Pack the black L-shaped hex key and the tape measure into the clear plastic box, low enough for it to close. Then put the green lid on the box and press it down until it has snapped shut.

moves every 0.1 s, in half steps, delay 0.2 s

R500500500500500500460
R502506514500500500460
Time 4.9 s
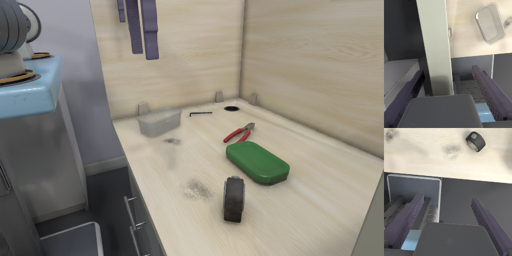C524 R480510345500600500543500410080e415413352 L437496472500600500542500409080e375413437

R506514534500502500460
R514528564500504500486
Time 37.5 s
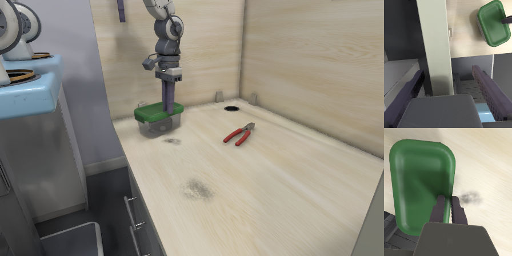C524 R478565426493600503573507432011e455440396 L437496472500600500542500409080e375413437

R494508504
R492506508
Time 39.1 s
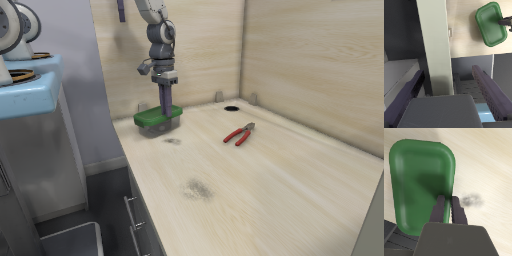C524 R477568427499600500574501432011e453441399 L437496472500600500542500409080e375413437

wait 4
R500500500500500498513
hold
hold
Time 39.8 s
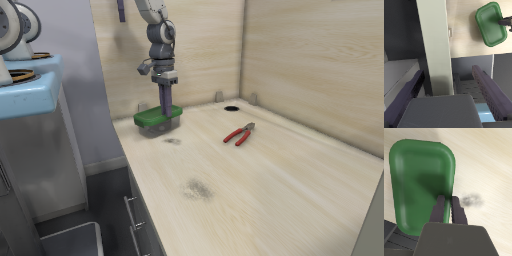C524 R477568427499600500574501432016e453441399 L437496472500600500542500409080e375413437

hold
hold
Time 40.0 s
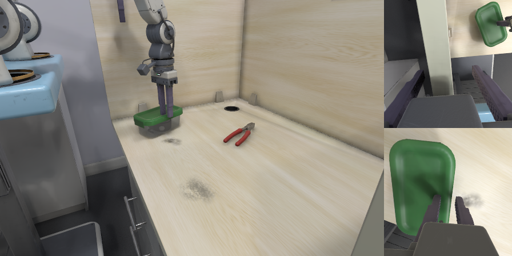C524 R477568427500600500574500432024e453441399 L437496472500600500542500409080e375413437

R500492500
R500484500
R496478502
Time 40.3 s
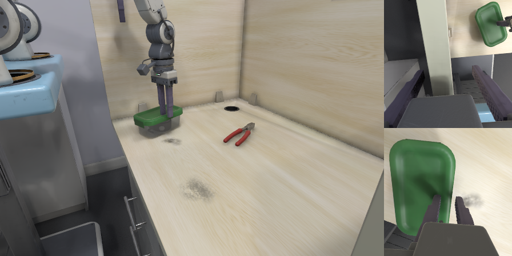C524 R477568427500600500574500432024e453441399 L437496472500600500542500409080e375413437

R492480506
R480486518
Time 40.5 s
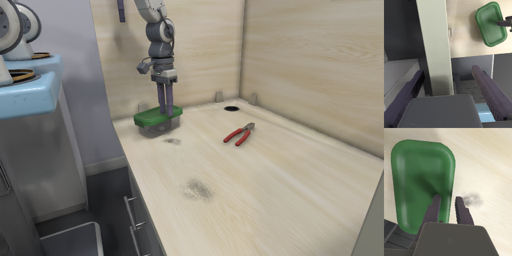C524 R477566427500600500574500432024e452440398 L437496472500600500542500409080e375413437

R466492532
R460500540
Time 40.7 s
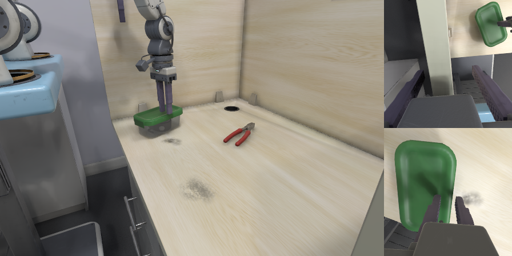C524 R476565428500600500573500432024e451439398 L437496472500600500542500409080e375413437

R462506538
R474514526
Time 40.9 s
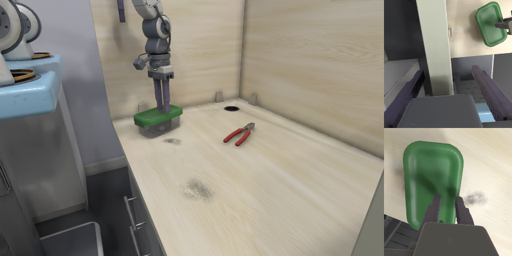C524 R473564431500600500574500432024e449439400 L437496472500600500542500409080e375413437

R486520516
R494522506
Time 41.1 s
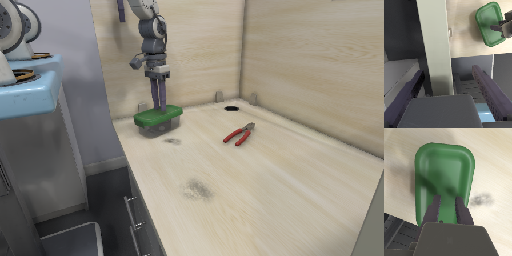C524 R470565434500600500574500432024e447439402 L437496472500600500542500409080e375413437

R498524502
R498522500
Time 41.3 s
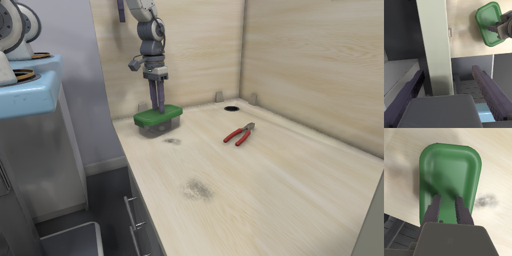C524 R469567435500600500574500432024e447441403 L437496472500600500542500409080e375413437

R500520502
R500526500
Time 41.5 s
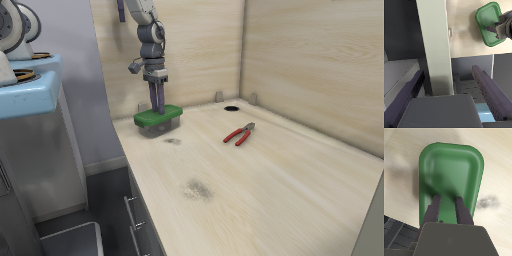C524 R469568435500600500573500432024e448441404 L437496472500600500542500409080e375413437

R500528500
R500528500
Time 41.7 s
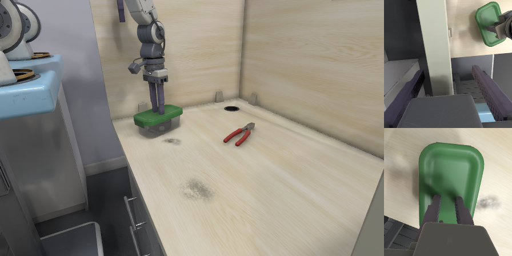C524 R469568435500600500573500432024e448442404 L437496471500600500542500409080e375413437

hold
hold
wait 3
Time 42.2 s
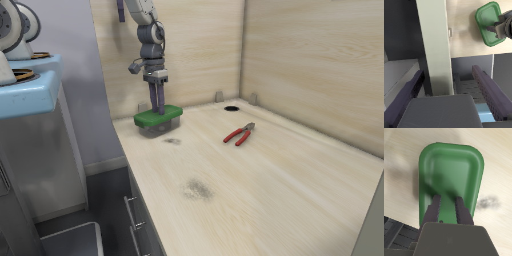C524 R469568435500600500573500432024e448442404 L437496471500600500542500409080e375413437

R500522500
R500500500
R500472500
R498434498
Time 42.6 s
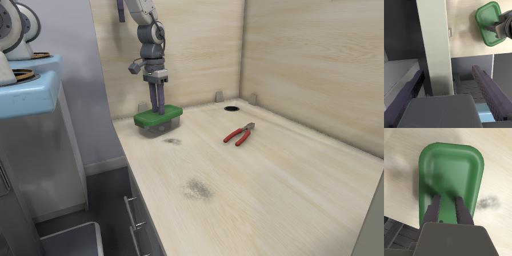C524 R469568435500600500573500432024e448442404 L437496472500600500542500409080e375413437

R494396494
R486382482
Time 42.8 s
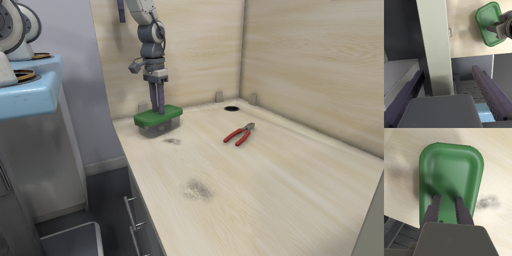C524 R469565435500600500574500432024e447439402 L437496472500600500542500409080e375413437

R478386470500500502540
R468404456500500502540
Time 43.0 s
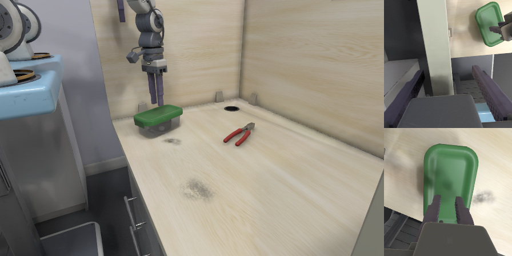C524 R469556434500600500574500432024e443433397 L437496472500600500542500409080e375413437

R464426448500500502539
R466452450
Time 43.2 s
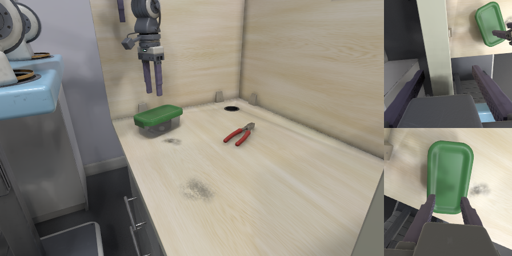C524 R466547431500600501573501432064e439428391 L437496472500600500542500409080e375413437

R474470462
R484486476
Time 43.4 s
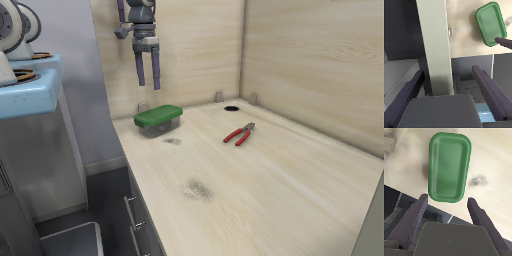C524 R464542426500600501574501432080e436424386 L437496472500600500542500409080e375413437

R492494488
hold
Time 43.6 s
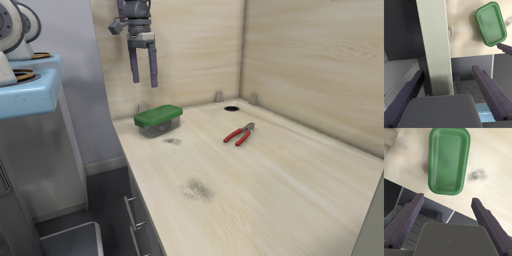C524 R462540424499600501574501432080e434422383 L437496472500600500542500409080e375413437

hold
hold
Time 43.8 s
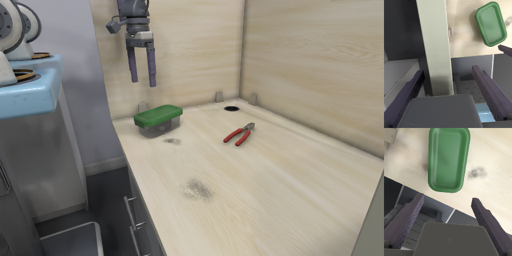C524 R462540423499600501574501432080e434422383 L437496472500600500542500409080e375413437

hold
hold
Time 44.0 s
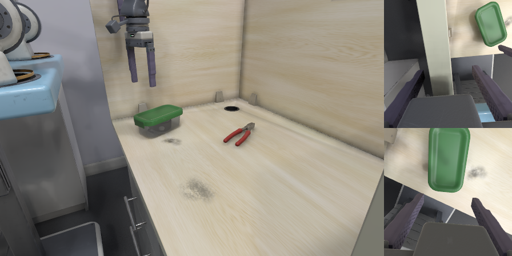C524 R462540423499600501574501432080e434422383 L437496472500600500542500409080e375413437

hold
hold
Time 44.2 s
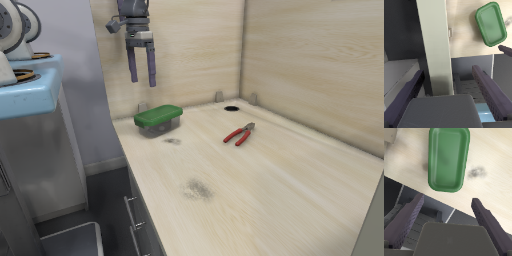C524 R462540423499600500574501432080e434422383 L437496472500600500542500409080e375413437

hold
hold
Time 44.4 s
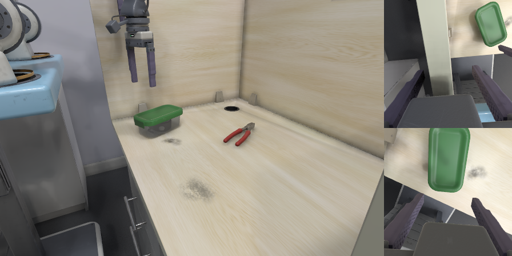C524 R462540423499600500574501432080e434422383 L437496472500600500542500409080e375413437

hold
hold
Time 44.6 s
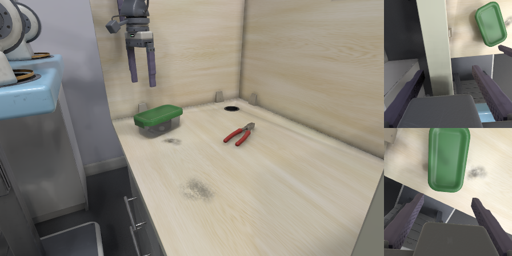C524 R462540423499600500574501432080e434422383 L437496472500600500542500409080e375413437

done
